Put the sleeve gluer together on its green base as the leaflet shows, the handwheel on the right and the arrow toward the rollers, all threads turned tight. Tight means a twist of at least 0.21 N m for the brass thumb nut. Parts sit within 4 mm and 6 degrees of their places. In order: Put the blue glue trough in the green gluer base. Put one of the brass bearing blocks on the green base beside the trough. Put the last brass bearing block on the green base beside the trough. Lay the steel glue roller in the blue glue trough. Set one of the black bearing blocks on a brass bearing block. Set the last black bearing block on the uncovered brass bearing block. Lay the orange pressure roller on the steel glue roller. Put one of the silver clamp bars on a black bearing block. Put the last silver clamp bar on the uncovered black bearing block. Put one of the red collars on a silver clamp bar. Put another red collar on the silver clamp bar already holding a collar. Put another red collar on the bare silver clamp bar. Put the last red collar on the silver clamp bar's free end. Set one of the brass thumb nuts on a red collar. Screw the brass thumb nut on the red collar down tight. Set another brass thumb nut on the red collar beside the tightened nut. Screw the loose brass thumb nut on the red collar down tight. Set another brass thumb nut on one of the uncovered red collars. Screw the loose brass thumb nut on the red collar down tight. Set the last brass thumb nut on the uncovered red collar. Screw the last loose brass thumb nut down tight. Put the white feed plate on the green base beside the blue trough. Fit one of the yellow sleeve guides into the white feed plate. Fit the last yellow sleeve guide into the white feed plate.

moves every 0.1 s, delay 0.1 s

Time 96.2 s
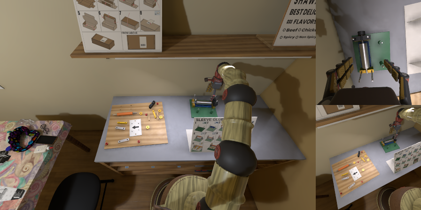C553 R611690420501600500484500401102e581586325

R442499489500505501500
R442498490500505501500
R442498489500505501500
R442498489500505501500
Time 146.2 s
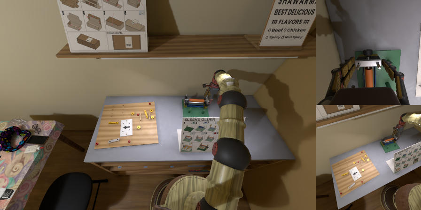C553 R617708425500600499492499400092e584601330

hold
hold
hold
hold
R500486498
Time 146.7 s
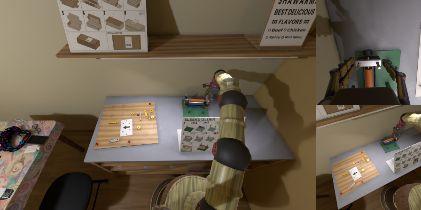C553 R617708425500600500492500400094e584601330

R499473498
R499462498
R497462496500500500509
R492468494500498500500
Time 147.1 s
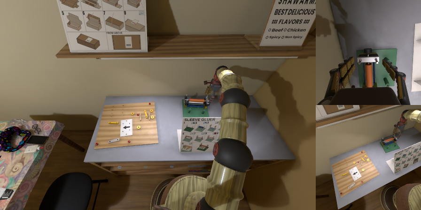C553 R617698424500600500492500400094e583596329

R483476492500495500500
R472488487500492500500
R463494483500490500500
R454498478499488500500
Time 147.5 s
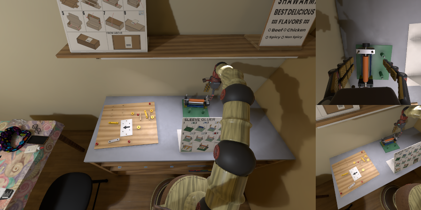C553 R608690421500600500500500400100e579586325

R448498476499486500500
R446499474500486500500
R446498474500486501500
R446498474499486501500
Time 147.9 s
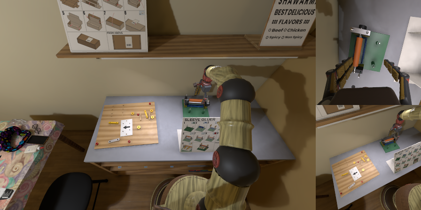C553 R588690412501600501519500402103e569574318

R446499475499485501500
R446499475500485501500
R446498476500485501500
R446498475499486500500
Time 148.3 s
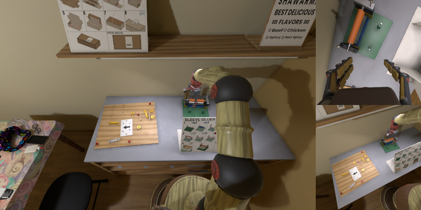C553 R566690402500600501539500408103e559566312

R447499475499486500500
R447501475500486501500
R447501475500485501500
R446503474500485501500
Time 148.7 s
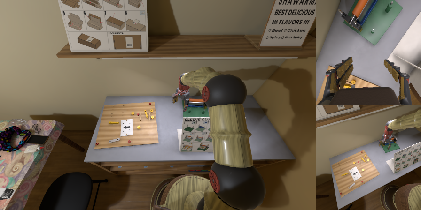C553 R544690393501600501557500418103e549560306

R446504475499485501500
R447506476499486501500
R447507476500486501500
R447509475500486501500
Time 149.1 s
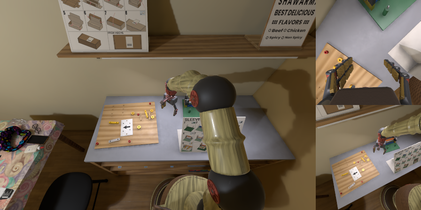C553 R522693384501600500573499432103e539558302

R447509475500485501500
R448509475500485501500
R448509476500485501500
R448509475500486501500
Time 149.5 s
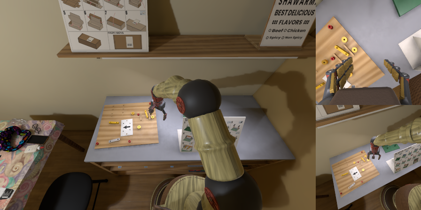C553 R500697374500600501586500449103e529558298

R447509475500486501500
R447509475500486501500
R447509476500485500500
R447509476500485501500
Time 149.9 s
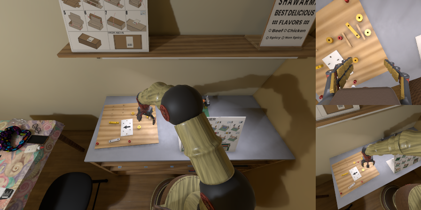C553 R479702364501600501594500467103e518560296

R447509476500485501500
R448510475499486501500
R447509475500486501500
R447509476500486501500
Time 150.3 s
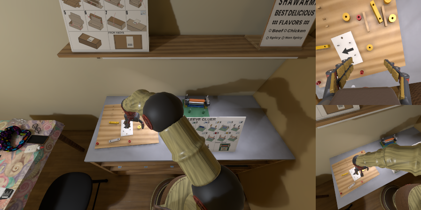C553 R457706355501600500599499487103e506564293

R447509476500485501500
R450509476500486501500
R452508477500487501500
R458506480500488501500
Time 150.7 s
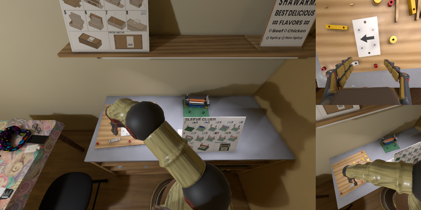C553 R436711346501600500600499508103e495570290

R463505483500489501500
R470504486500492501500
R476503488500494501500
R484501491500495501500
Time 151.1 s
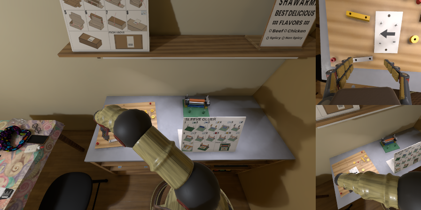C553 R421714340501600500598499521103e486576288

R490501493500496501500
R495499497
hold
hold
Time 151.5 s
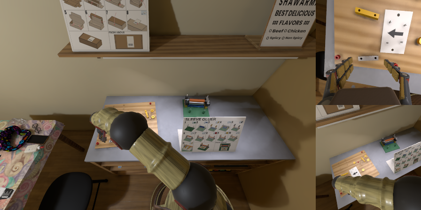C553 R417715338500600500597500526103e483578287

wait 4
R502498499
hold
hold
hold
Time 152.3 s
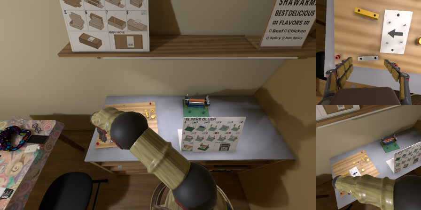C553 R417715338500600500597500526103e483578287

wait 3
R500507499
R500517499
R501523499
R500521499
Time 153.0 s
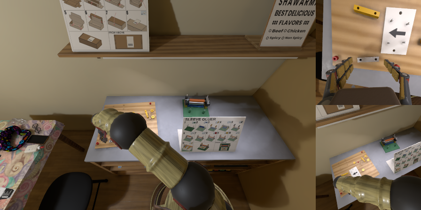C553 R417720338500600500597500526103e482580288

R501516499
R501511498
R501503499
R501500499
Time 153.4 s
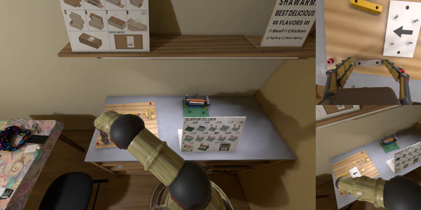C553 R417726338500600500597500526103e480585289

hold
R501498499500500500460
R501498499500500500460
R501498499500500500460
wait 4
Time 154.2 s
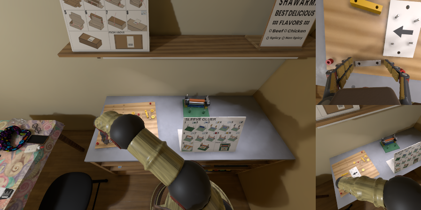C553 R417726338500600500597500526102e480585289

R501498498500500500460
R501498498500500500460
R501498499500500500460
R501498499500500500490
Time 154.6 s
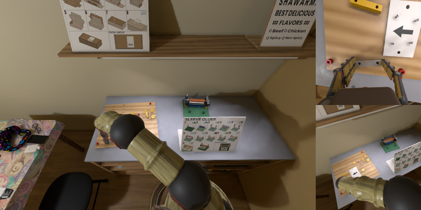C553 R417726338500600500597500526084e480585289

R501498499500500500490
R500498499500500500490
hold
hold
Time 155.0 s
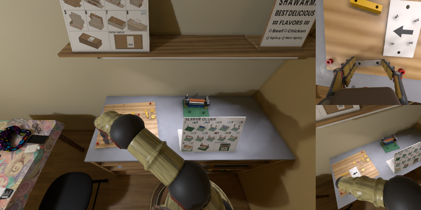C553 R417726338500600500597500526083e480585289

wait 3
R501487499
R501474499
R501462499
R503460499
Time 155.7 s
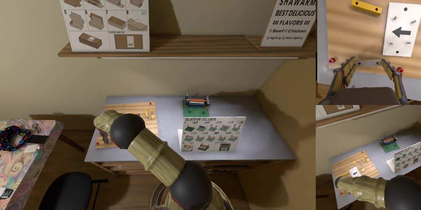C553 R417722338500600500597500526083e481582288

R509464503500498500500
R515471508500497500500
R525481514500495499500
R533488519500493499500
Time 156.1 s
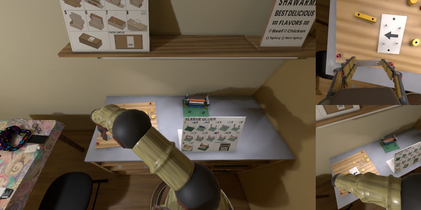C553 R420708340499600500596500528083e486574287

R542492524501490499500
R547492526501489499500
R549491527501489499500
R549491528501489499500
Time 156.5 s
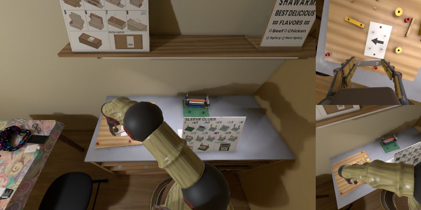C553 R436705349500600501592500540083e495569290

R549491528501489499500
R549491528501489498500
R550491528500489498500
R550491528500488498500
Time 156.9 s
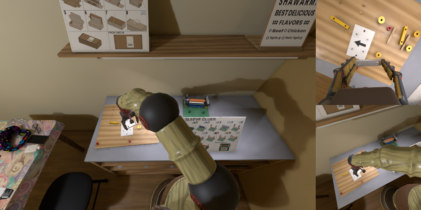C553 R455702361500600501584499554083e505565294

R550491528501488499500
R549491528501489499500
R549490528501489499500
R549490529501489498500
